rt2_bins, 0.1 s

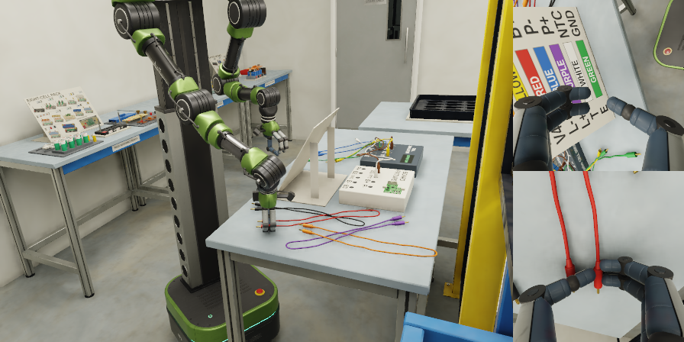R 566 -65 859, -3 -3 -100, 87 -50 -1, 5, tips 0 -12 127, 12 10 129, -12 10 130. L 257 221 963, 54 0 -84, -84 0 -54, 20, tips 0 19 130, 12 -18 131, -12 -18 130. Base. Camera 1527 -695 1505, -79 50 -36, 55 83 -7

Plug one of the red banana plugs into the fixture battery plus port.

0 128 128 132 129 125 127 255 128 128 128 128 128 128 128 128 128 128 128 128 128 128 128 213 128 128 128 128 128 128 128 128 128 128 128 128
